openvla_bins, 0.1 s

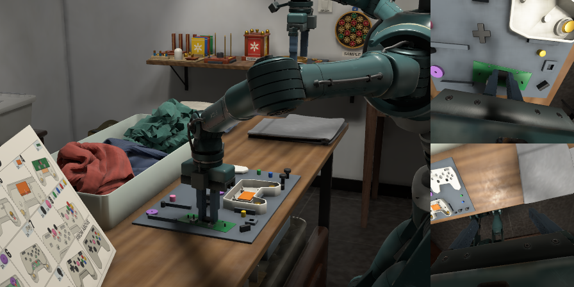R 240 -253 1706, 1 96 29, 37 -27 89, 110. L -16 159 1312, 0 96 29, 87 14 -47, 19. Base. Camera 1381, -1 -96 -29

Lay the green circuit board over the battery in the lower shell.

128 128 128 128 128 128 255 128 125 127 128 128 128 0 128 128 128
